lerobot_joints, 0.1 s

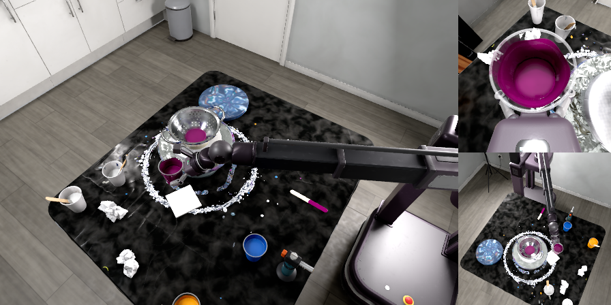R joints 60 218 221 12 -36 166, 607 -922 219, 51 -64 -57, -79 -61 -1, 60. Torso joints 591. Camera 960 -447 1058, -50 -35 -79, -58 82 0
{"j1.pos": 60.1, "j2.pos": 217.7, "j3.pos": 220.6, "j4.pos": 11.6, "j5.pos": -35.8, "j6.pos": 166.2, "grip.pos": 85, "t1.pos": 590.8}

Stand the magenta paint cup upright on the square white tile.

{"j1.pos": 60.1, "j2.pos": 216.5, "j3.pos": 219.4, "j4.pos": 12.1, "j5.pos": -34.9, "j6.pos": 165.8, "grip.pos": 84, "t1.pos": 562.9}
